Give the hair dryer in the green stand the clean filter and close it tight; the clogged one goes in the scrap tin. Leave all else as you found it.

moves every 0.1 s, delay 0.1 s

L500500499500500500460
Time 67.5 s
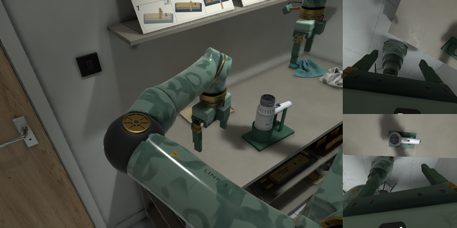C537 R603599448500600500569499573110e661535406 L518624379500600500568500573110e481567317

L493496496501499501460
R500499499 L482491491503497503472
L471486484504495505500
L462482479505493506500
L457479476505492507500
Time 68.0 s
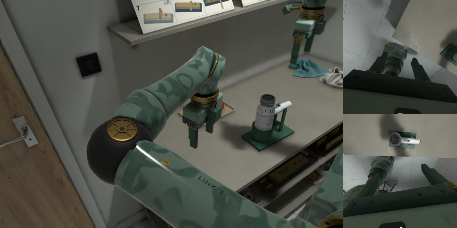C537 R603599448500600500569500573110e661535406 L508620374495600505564500577064e477564311

L455478476505492508500
L455478476505492508500
L456479476505492508500
L455479476504491509500
L456479475504491509500
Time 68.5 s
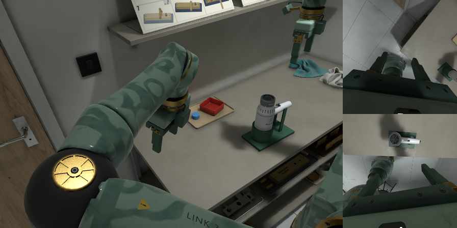C537 R603599448500600500569500573110e661535406 L484609362480597513552499586064e470557289

L456478476504492508500
L455478476504492509500
L455478475503492509500
L456478475503492509500e501499473
L456478475503492509500
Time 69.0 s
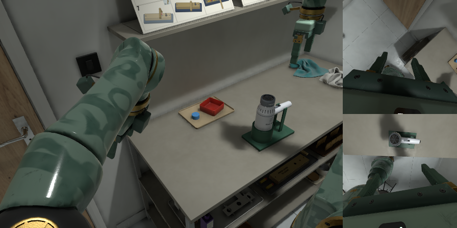C537 R603599448500600500569500573110e661535406 L460597349463591516538500592064e470553270

L455477475503492509500
L459479477502492509500
L465482480501493508500
L473486484501495506500
L480489488501496505500
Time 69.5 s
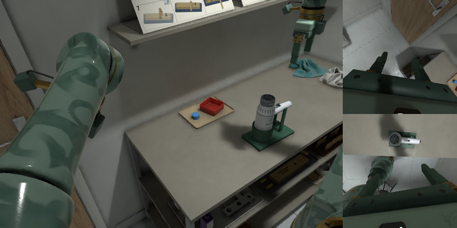C537 R603599448500600500569500573110e661535406 L438586337447584514525500597064e471553259

L488494493
L495497498500499502500
L499499500
hold
hold
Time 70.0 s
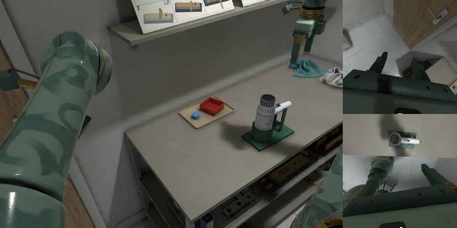C537 R603599448500600500569500573110e661535406 L433584334444582513523500597064e471553257

hold
R501500500500500501500
R503500501499501502500
R504500501499502504500
R505500501499503505500
R506500501498503507500
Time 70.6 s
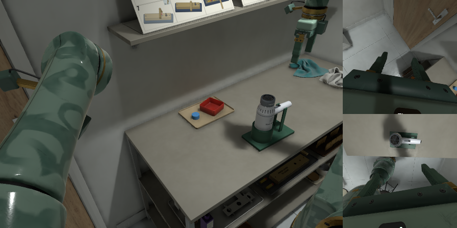C537 R604599448496600499570503571110e664536405 L433584334444582513523500597064e471553257

R506501501497503508500e518517501
R505503501497504509500e519521502
R503504501496504510500e519523501
R501505500496503512500e519527502
R497506499495501513500e518531504
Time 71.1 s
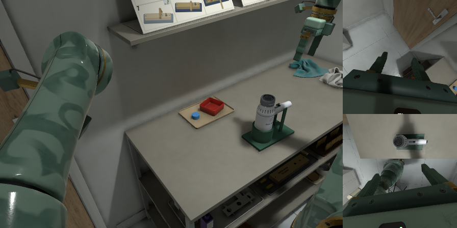C537 R606600449479598495573520566110e673546405 L433584334444582513523500597064e471553257

R493507497495500514500e515533506
R488507496494499514500e511535508
R481506495494498514500e506537511
R475505493494496515500e501540514
R469502491494494515500e495540517
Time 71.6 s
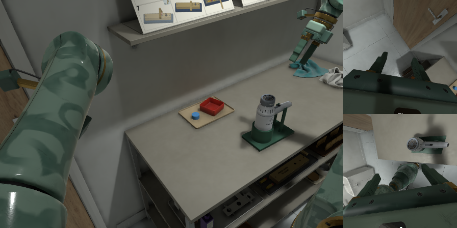C537 R600604447453587485563545563110e680564409 L433584334444582513523500597064e471553257

R463499489493493514500e487538521
R455502486491494511500e477534525
R446508483486498506500e467533529
R437510478483500501500e455528532
R433507472485500496500e448515530
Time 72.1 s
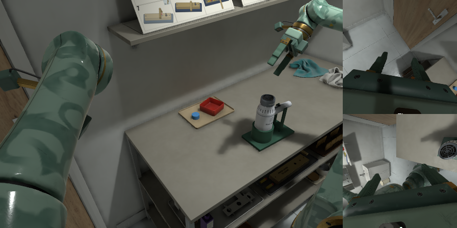C537 R576607441439571465548568556110e671585421 L433584334444582513523500597064e471553257

R433501469489498493500e439505528
R437496472494495492500e434500523
R443493476498492492500e431496517
R446490476500491493500
R448488473502491492500
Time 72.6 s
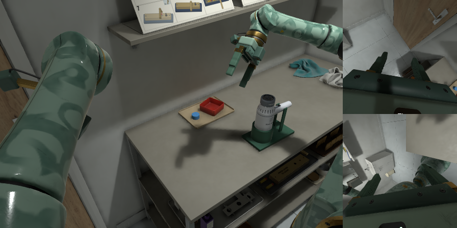C537 R542606427453572449552569550110e637588436 L433584334444582513522500597064e471553257

R451487469504491491500
R454487466506492491500
R458487465508493491500
R462487464510494492500
R466487463511495492500e447477473
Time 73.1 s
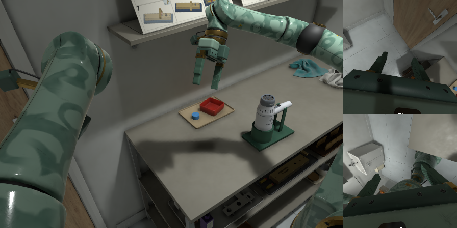C537 R516600409475583450553555565110e600578433 L433584334444582513522500597064e471553257

R470488463512496492500e452478469 Le500500500
R474488463513496493500e457476466
R478490465513497494500e462478465
R480489467513497496500e467479464
R484492469513498496500e473481464
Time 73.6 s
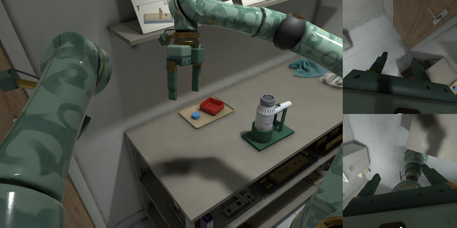C537 R500594390492595469554530579110e575565416 L433584334444582513522500597064e471553257

R488492471512499497500e477486467
R490493473511499498500e481487469
R491494477511499498500e485487469
R493495480510500498500e487492472
R495496483508500499500e491494478
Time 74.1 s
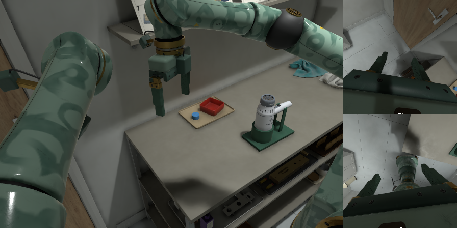C537 R494590376499600490553509584110e563556397 L433584334444582513523500597064e471553257

R497497487506500500500
R498497490505500500500
R499498493503500500500
R499499496502499500500
R500499499
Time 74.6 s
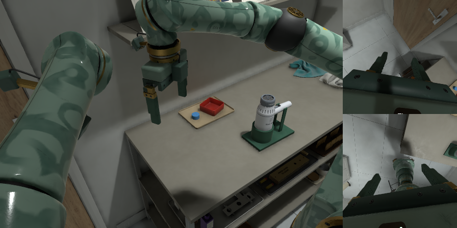C537 R492589370500600500553500585110e559553388 L433584334444582513523500597064e471553257

R501499500500500500500
hold
hold
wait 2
B501497496
B502489485
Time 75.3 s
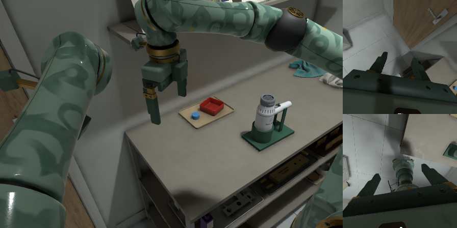C537 R492589370500600500553500585110e559553388 L433584334444582513523500597064e471553257

B504479472
B505469459
B506461448
B507455438
B507450431
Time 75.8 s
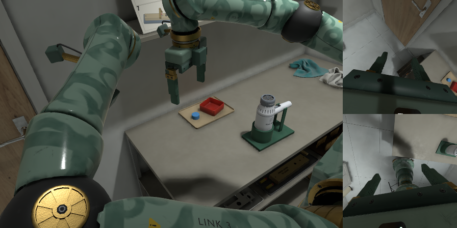C537 R507589392500600500562500578110e576553402 L445584364446582520534500594064e474553282

B507446427
B507444426
B508445426
B507447429
B507451434
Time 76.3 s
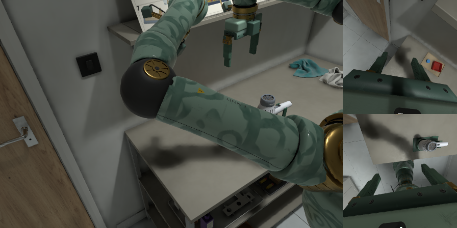C537 R553589434500600500581500558110e621553425 L485584424453582533558500581064e490553337

B506458443
B506466453
B504474465
B503483478
B501493490
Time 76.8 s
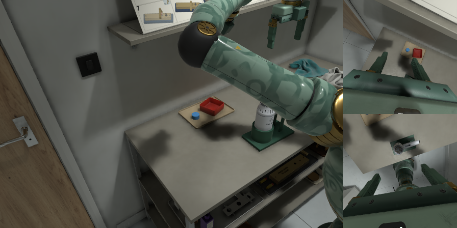C537 R592589456500600500591500541110e657553434 L524584460460582542573501568064e511553374

hold
hold
hold
hold
hold
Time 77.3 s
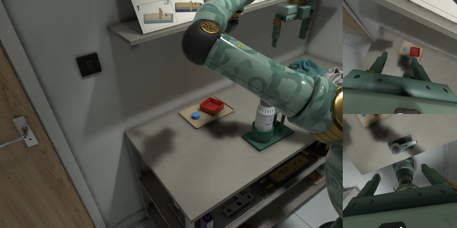C537 R594589457500600500592500540110e660553434 L526584462461582543574500567064e513553377

hold
hold
hold
hold
hold
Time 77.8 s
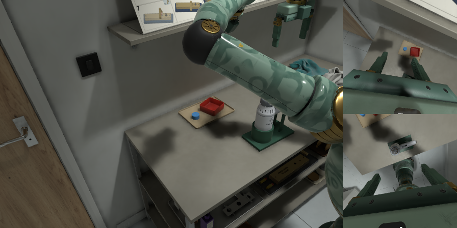C537 R595589457500600500592500539110e660553434 L527584462461582543574500567064e513553377

R500503500 L500503500
R500508500e501506501 L500508500e500507501
R500514500e501511502 L500514500e499514501
R501519501e502516504 L500519500e498519502
R500522501e503518506 L500522501e497521502
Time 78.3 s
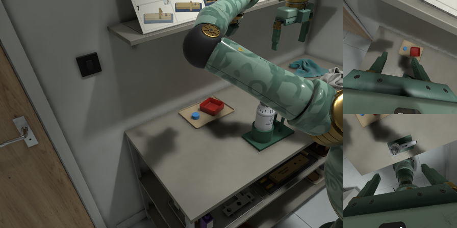C537 R595593457500600500592500540110e661556435 L527588462461582543574500567064e513556377

R500525500e503520507 L500526500e497522502
R500524500e502520507 L500524500e497522502
R501522500499500500500e502518506 L500521500499500500500e497521503
R501518500e502516505 L501518500e498520503
R501520499e502518506 L501521499e497522502
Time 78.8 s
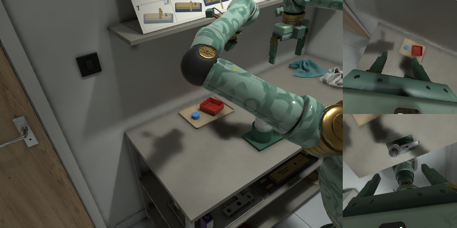C537 R595606458500600500592500539110e662566438 L526601463461582542574501567064e511568378

R500522499e502520507 L500522499e496523502
R500520500e501518506 L499520500e497521502
R500520500e501517506 L500520500e497521502
R501521499e502518506 L501521499e497522502
R500521500e502518507 L501520500e497523503
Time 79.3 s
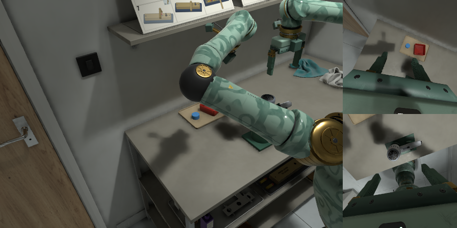C537 R595617458500600499592500540110e663576442 L526613463461582542574501567064e510580380

R500520500e501518507 L500520500e496523503
R500519499e502516506 L500519499e496521502
R501518499e502515506 L500518499e497520502
R501519499e501516506 L501519499e497522503
R500521499e501518507 L501521499e496524503
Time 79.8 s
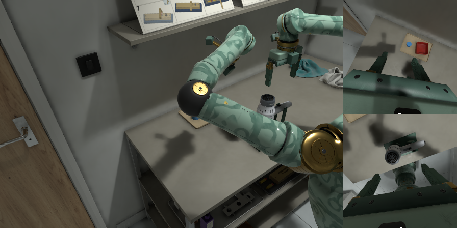C537 R595628458500600499592500539110e664585445 L526624463461582542574501567064e508591381

R500521499e502517507 L500521499e496524503
R501518499e502514505 L500517499e496523502
R501513499e501512504 L501512498501500500500e497521503
R501507498501500500500e501507502 L501507498e498514501
Re501500499
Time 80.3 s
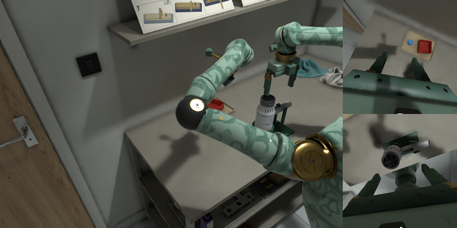C537 R595639458500600499592500540110e665594448 L527634462461582543574500567064e506604383

R501499498 L500499498
hold
hold
hold
R492501503500500500470
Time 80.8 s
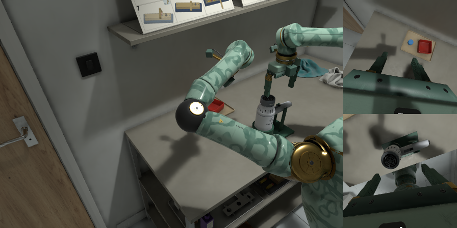C537 R595639457500600500592500540110e666594448 L527634462461582543574500567064e506605382

R484503506500500500465e481512498 L501500499
R481513508
R483523507
R490526504
R497525501
